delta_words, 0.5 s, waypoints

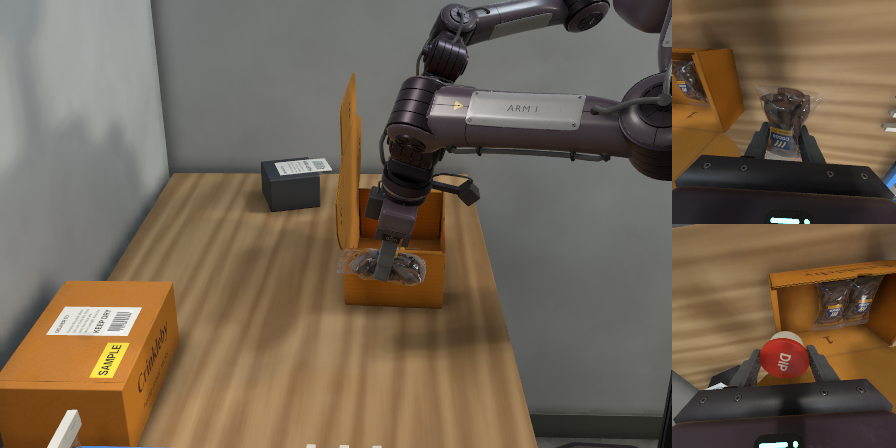R 123 559 1472, -34 94 -8, -11 -12 -99, 64. L 62 558 1064, -20 97 17, -18 14 -97, 39. Base. Camera 1501, -1 42 91, 100 2 0

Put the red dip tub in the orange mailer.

R left 7 down 69 near 64 tipaway 12 tipright 7 close 2 L near 1 close 1 B500500500
